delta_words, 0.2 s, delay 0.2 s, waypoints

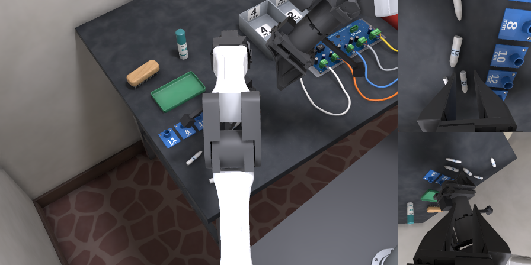R 118 773 620, -63 77 -9, -25 -31 -91, 27. L -16 933 617, 5 100 4, -68 0 73, 28. Camera 963, -7 84 54, 100 8 0

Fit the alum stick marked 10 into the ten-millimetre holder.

R right 10 up 10 away 14 ccw 3 tipleft 5 L right 14 down 12 away 6 tipaway 1 cw 2 tipright 1
